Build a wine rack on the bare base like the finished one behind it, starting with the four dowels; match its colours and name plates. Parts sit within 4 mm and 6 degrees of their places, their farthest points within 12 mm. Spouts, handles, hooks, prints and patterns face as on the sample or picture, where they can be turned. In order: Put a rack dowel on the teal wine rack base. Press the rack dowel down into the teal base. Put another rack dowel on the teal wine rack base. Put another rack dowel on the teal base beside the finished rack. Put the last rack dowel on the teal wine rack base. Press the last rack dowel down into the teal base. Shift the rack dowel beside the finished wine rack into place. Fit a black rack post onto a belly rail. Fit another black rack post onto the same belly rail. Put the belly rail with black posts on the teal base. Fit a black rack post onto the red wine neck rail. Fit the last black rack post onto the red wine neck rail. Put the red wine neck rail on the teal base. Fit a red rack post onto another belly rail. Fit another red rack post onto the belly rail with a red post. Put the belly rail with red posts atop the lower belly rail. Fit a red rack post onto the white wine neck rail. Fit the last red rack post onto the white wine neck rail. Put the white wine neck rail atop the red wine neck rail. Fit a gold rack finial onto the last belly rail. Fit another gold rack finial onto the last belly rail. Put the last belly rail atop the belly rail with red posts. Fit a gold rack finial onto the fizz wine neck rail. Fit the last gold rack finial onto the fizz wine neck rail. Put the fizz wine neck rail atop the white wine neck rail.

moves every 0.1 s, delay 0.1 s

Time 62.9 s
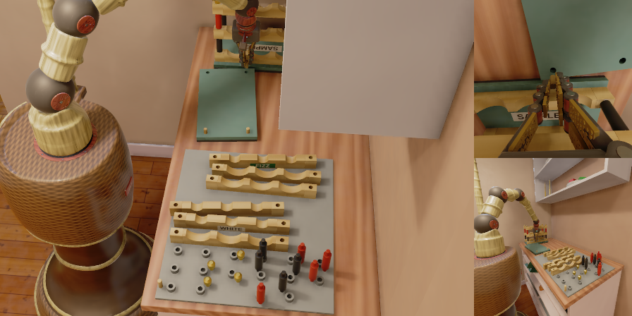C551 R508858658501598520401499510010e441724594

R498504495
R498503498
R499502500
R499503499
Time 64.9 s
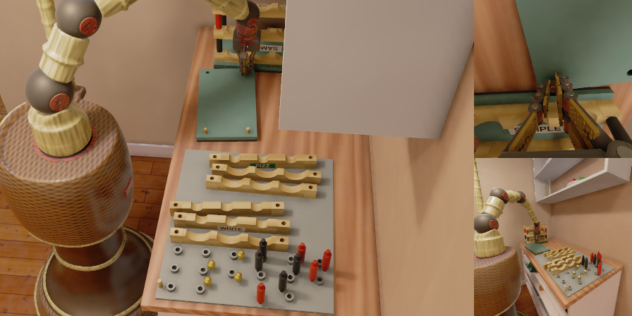C551 R508866656500598520400498510009e444729595

R499498500
hold
hold
R497498499
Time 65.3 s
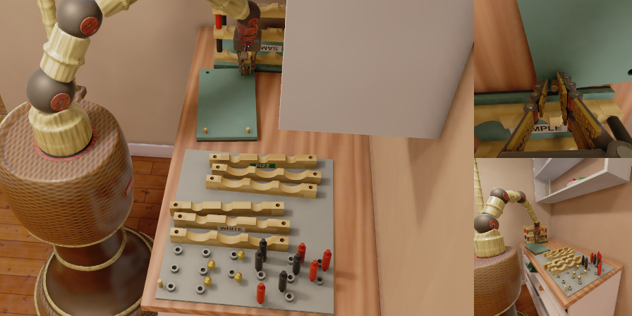C551 R509865656500598520401498510019e444729595

R497493499498500499500
R497487500495500499500
R497482501493500499500
R498483500493500499500
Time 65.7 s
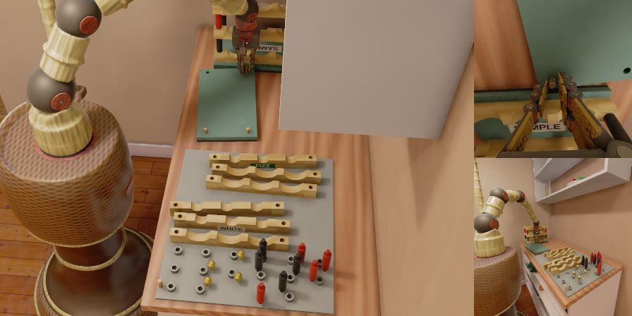C551 R508862657501599515400499510019e442727596

R498489499
R498495499498501500500
hold
R500498499500500500481
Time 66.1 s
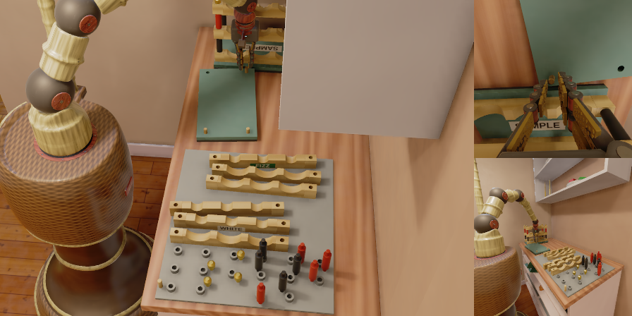C551 R507859657501600509401501510019e441725597

R499499499
hold
hold
hold
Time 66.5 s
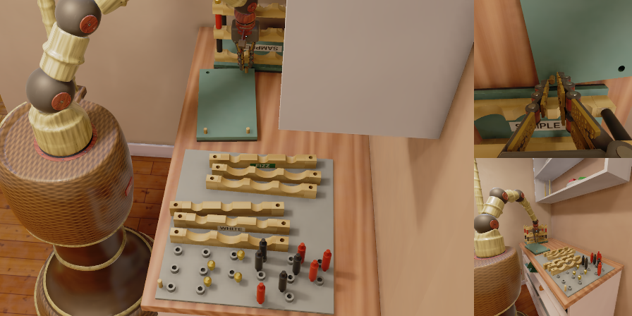C551 R507859657501600509401500510011e441726597

hold
hold
R499501499
R498504499
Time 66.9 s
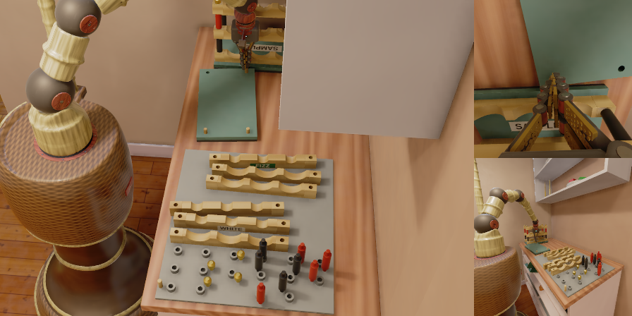C551 R507859657501600510401500510000e441726597

R497506499
R497508498500500501500
R496512497499500502500
R495516496
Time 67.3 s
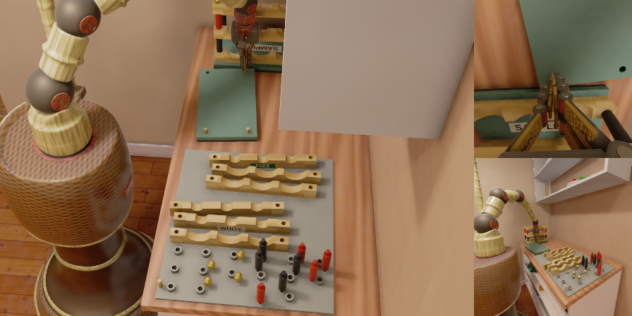C551 R507860657501599510401500510000e441726597

R494521496
R494525496498500502500
R493529495
R492531495
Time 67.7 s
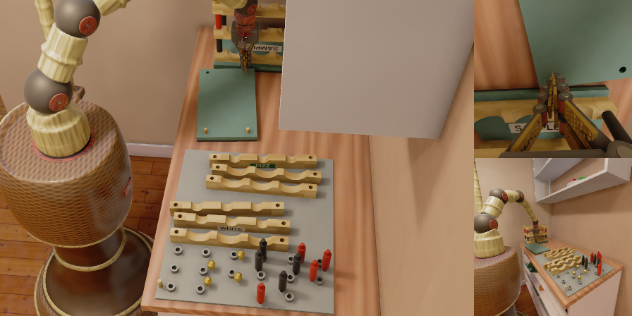C551 R508861656501600510401500510000e442728598

R491532494
hold
hold
R495515497498500502500
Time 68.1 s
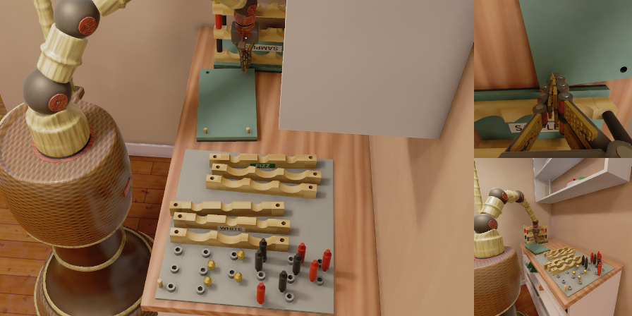C551 R507861657502599510401501510000e442728598

R499500499499500501522
R499491498500500500500
R498483495
R492477481
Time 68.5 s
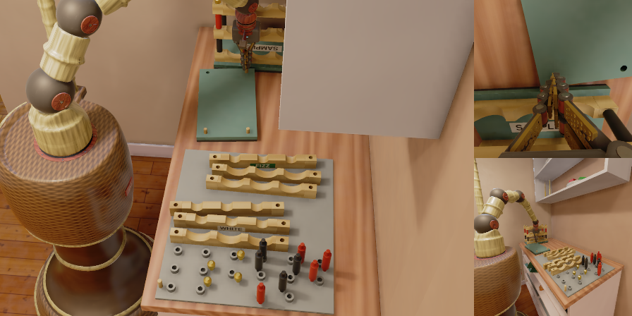C551 R508860657501600509401500510000e441727598

R488475466500500500500
R485481453
R484489447499501501500
R484494445
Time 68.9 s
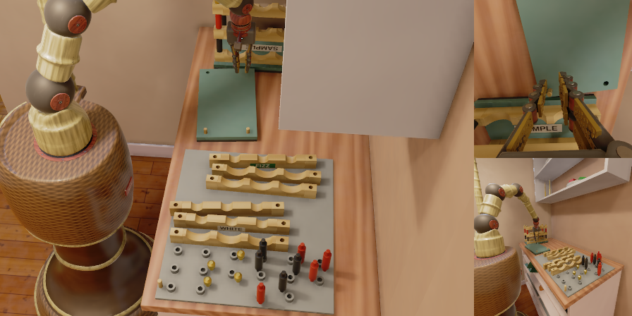C551 R503851642502600510401500511026e436716589

R484497445498501500500
R484498445498501500500
R483499444
R484499444
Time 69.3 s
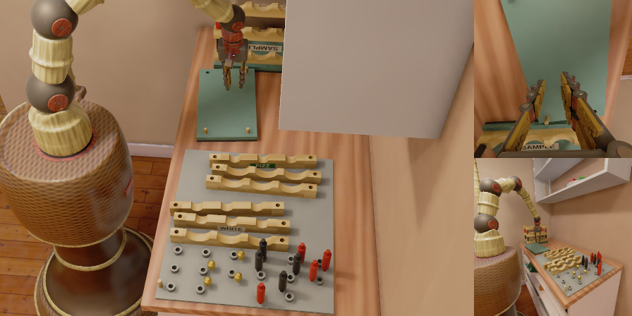C551 R497850619502600509401501512028e431708577

R484500444498501501500
R484500445
R484500445498501500500
R483499444498501500500
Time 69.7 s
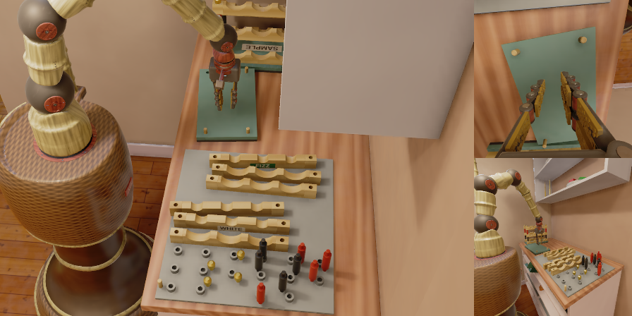C551 R490851595501600508401500513028e426702565

R483499444
R484499444498501500500
R484500444
R484500444498501500500
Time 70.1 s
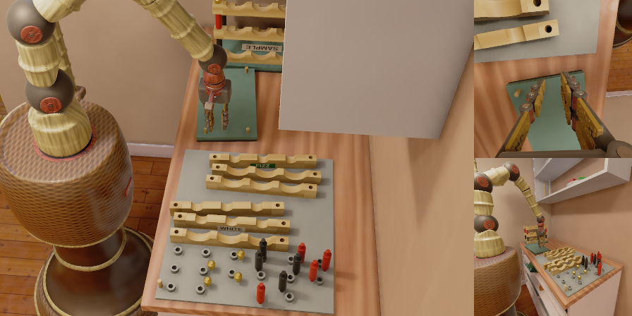C551 R483851571501600506401500515028e421698555

R484500444
R484500444498501501500
R484500444
R485500443498501500500
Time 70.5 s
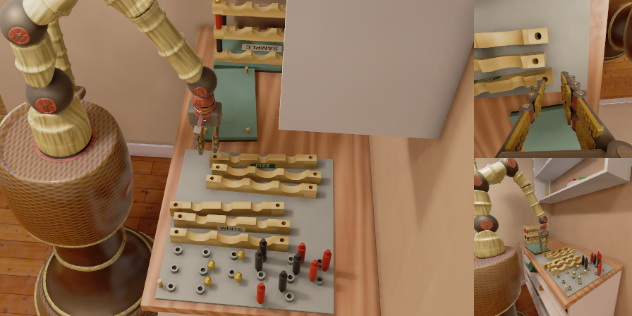C551 R476851548501600506401500516028e416696545

R484500443497501500500
R484499443
R484499444
R484500444498501501500
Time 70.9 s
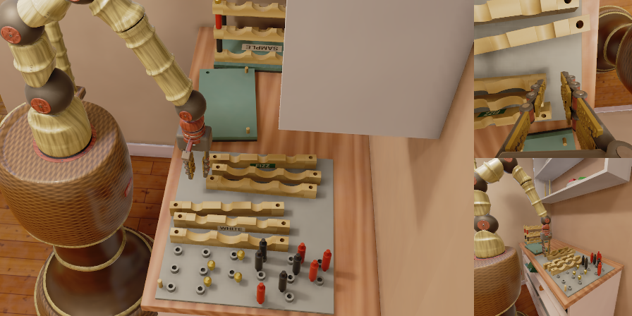C551 R469852525501600504401500517028e412695535

R484500443
R485500443497501500500
R485499443
R484499443498501501500
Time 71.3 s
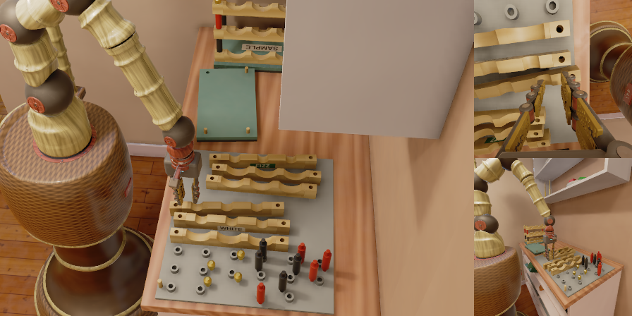C551 R463852501501600503402501518028e410695526

R484500443498501501500
R485500443
R484500443497501501500
R484500443
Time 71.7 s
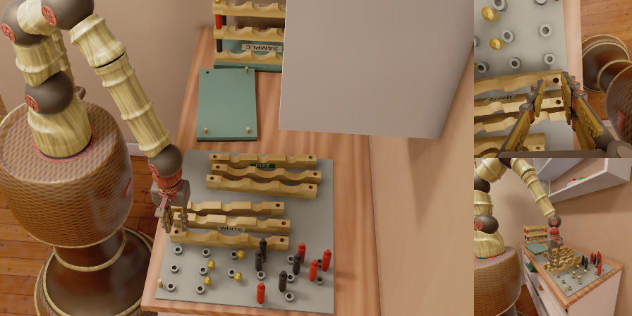C551 R456852478501600503402500519028e409697515

R484502444
R485503446498501500500
R487504451
R490506463
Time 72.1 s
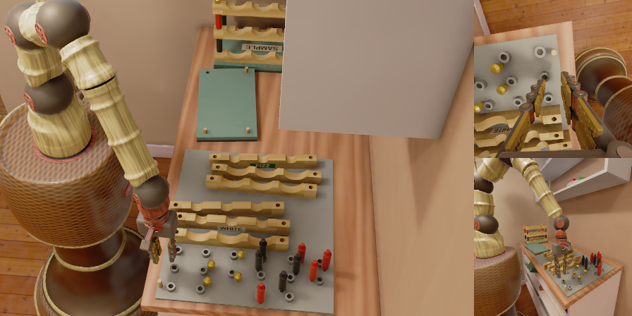C551 R449854455501600501402501520028e408700504

R494507477
R497504490
hold
hold
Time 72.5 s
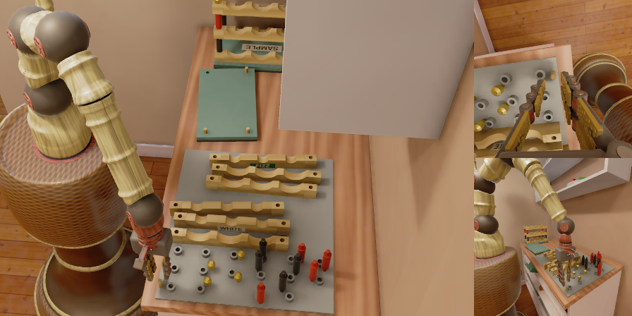C551 R447857446501600501402500520028e408704497

hold
hold
R500499500
hold
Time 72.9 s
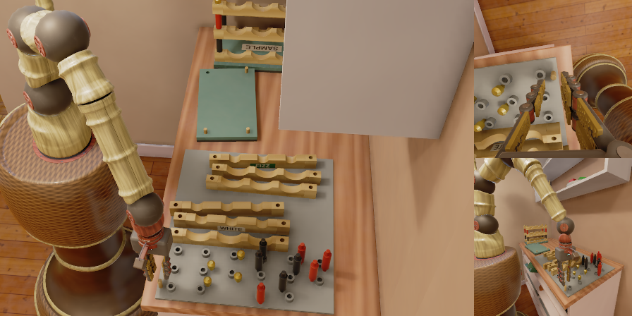C551 R447857446500600500402500520028e408704497

R501499501
hold
hold
hold
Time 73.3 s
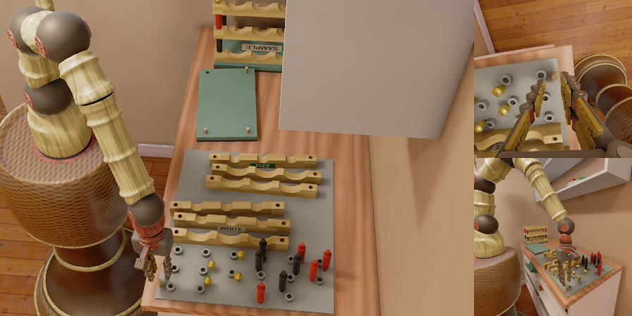C551 R448857446500600500402500520028e408704497

R498503500
R497508499
R497513499
R498515499
R499514500
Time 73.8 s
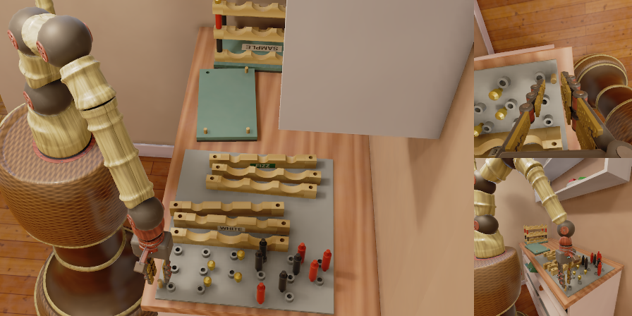C551 R447861445500600500402500520028e409706495

R499510501
R499504502
hold
hold
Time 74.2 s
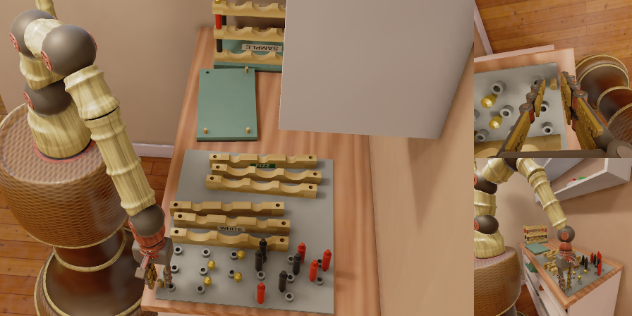C551 R447866445500600500402500520028e411709492

R499498501500500500472
hold
hold
hold
hold
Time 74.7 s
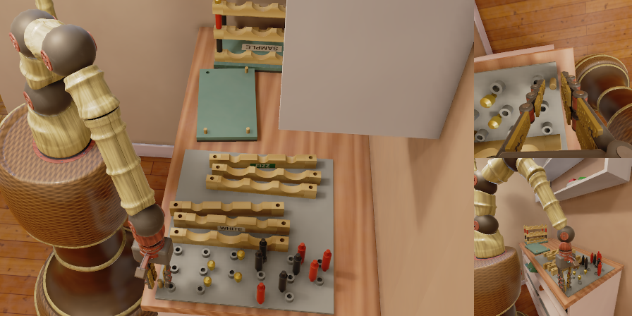C551 R447866445500600500402500520028e411709492

hold
hold
hold
hold
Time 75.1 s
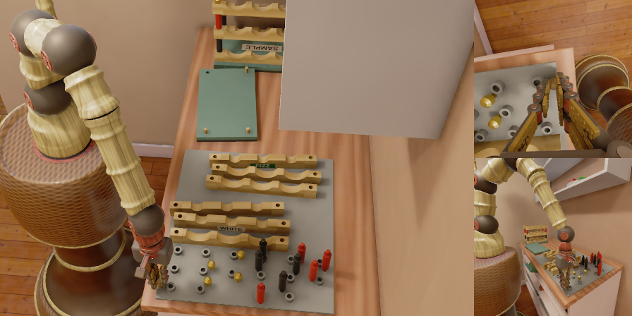C551 R447866445500600500402500520010e411709492

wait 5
R499498501
hold
hold
R499489502
R499481502
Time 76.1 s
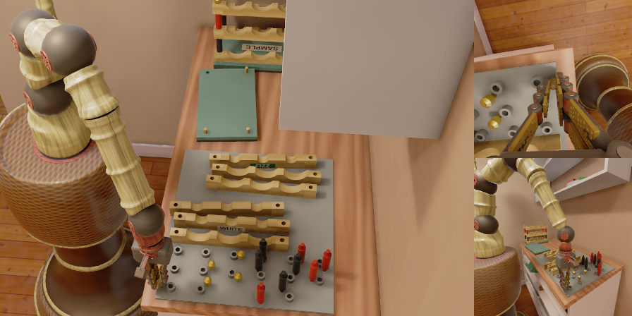C551 R447865446500600500402500520009e411709492

R500474504
R500473509
R502471522500501500500
R504472537500502500500
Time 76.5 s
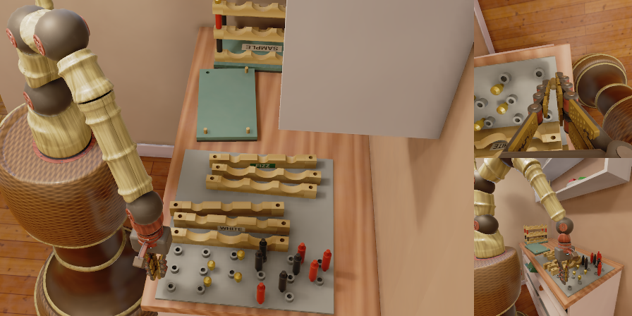C551 R447855448501600500402501521009e408703498

R505478549
R506486554501501500500
R506493556501502500500
R506497556
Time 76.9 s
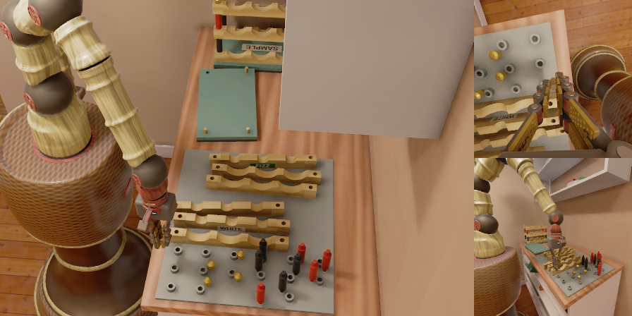C551 R449847468500600499403501523009e404695512

R506499557502501500500
R507500558502502500500
R507501557
R506502557501501499500
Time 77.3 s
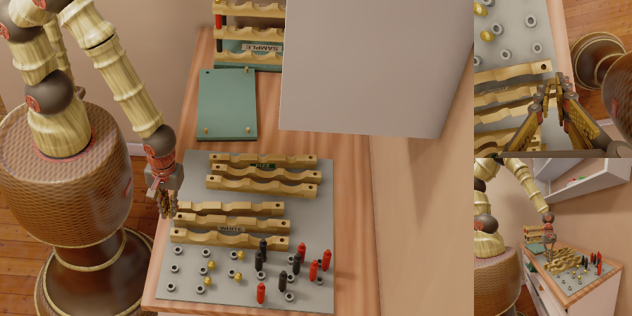C551 R453847492500600499403500526009e402692524

R505503557502502499500
R506502557
R506502557502501500500
R507501557502501500500
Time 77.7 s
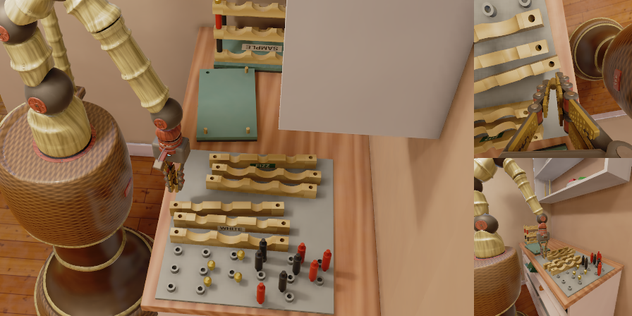C551 R456848516500600499404500528009e402691533

R507502556502502499500
R506502556502502499500
R506502556502502500500
R506501557
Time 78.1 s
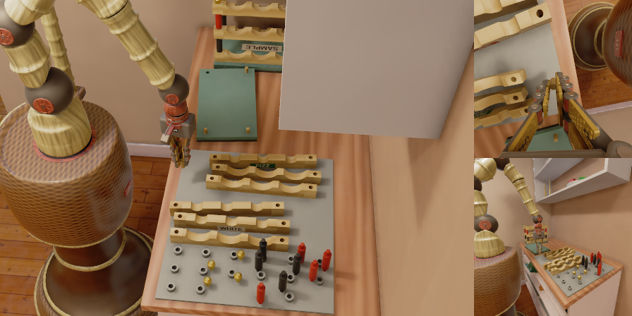C551 R459849540500600498405501530009e403691541

R506501557502501500500
R506502556502502500500
R506502556502502500500
R507501556
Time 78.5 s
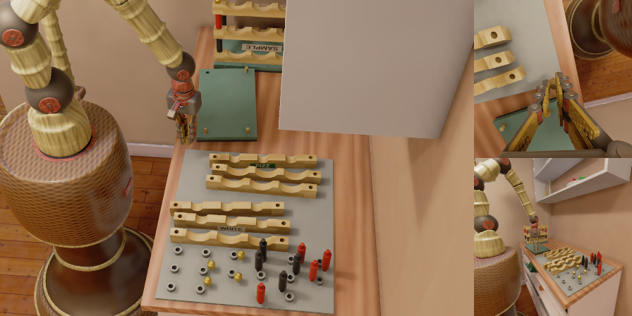C551 R462851563500600498405500532009e407692550

R506501556502502500500
R506501556
R506501556502502500500
R506502557
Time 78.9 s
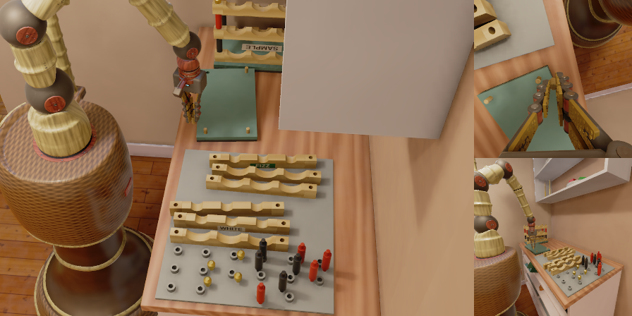C551 R465851587500600499406500534009e411695561

R506502556501501500500
R506501556501502500500
R506501556
R506502556502502500500
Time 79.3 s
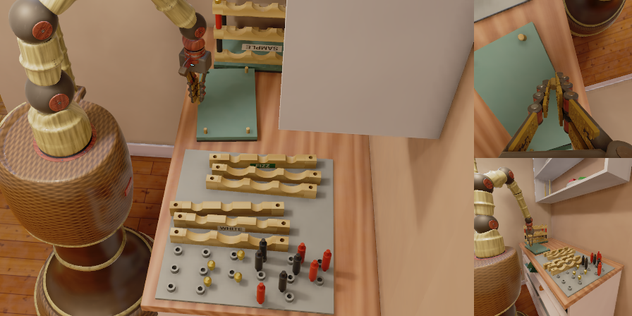C551 R468853611500600498407501537009e415699573

R506502556
R507502556
R506503556501501500500
R506503556501502499500
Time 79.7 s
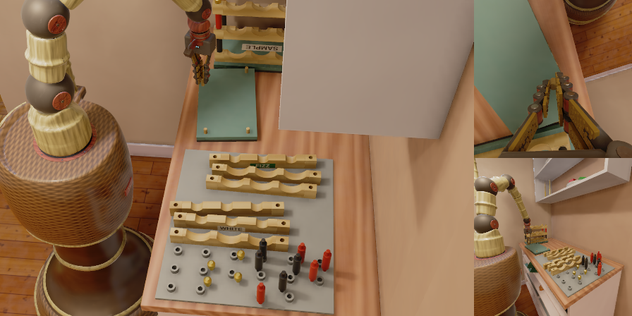C551 R471854635500600499408500538009e419705585

R505505553
R505506548501501500500
R504508535
R503507522
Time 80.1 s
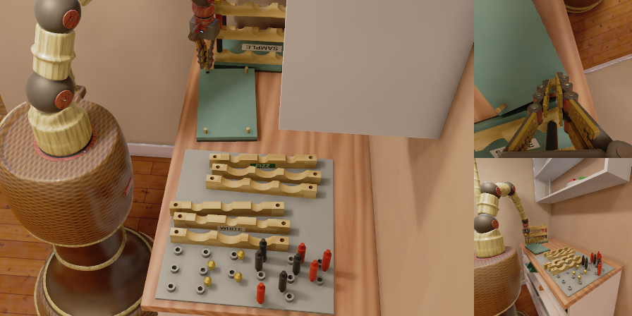C551 R474857656500600498408500540009e422713598

R500504509
hold
hold
hold
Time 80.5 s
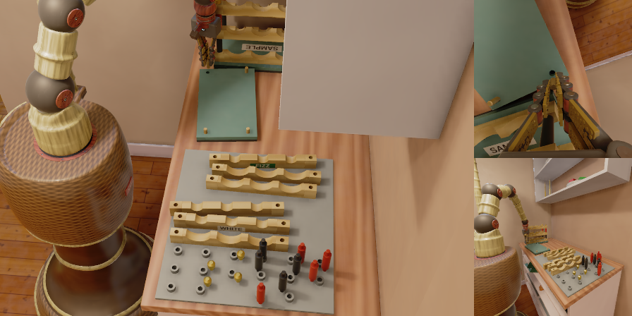C551 R474859660500600499408500540009e424717602

hold
hold
hold
R499498498
hold
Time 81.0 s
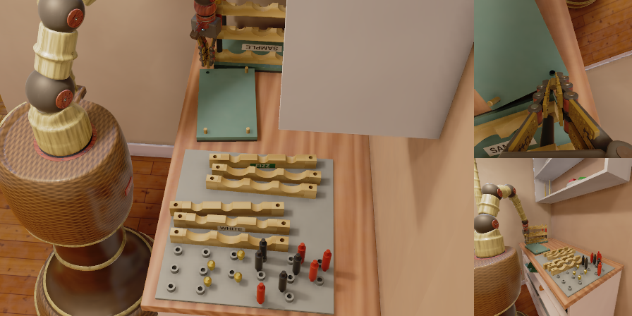C551 R474859660500600499408500540009e424717602

hold
hold
R497503495
R496507492501500500500
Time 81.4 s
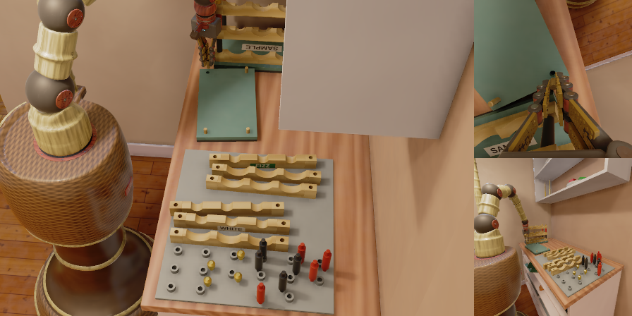C551 R474859660500600499408500540009e424717602

R496506493
R498502497
R499502499
R499504499
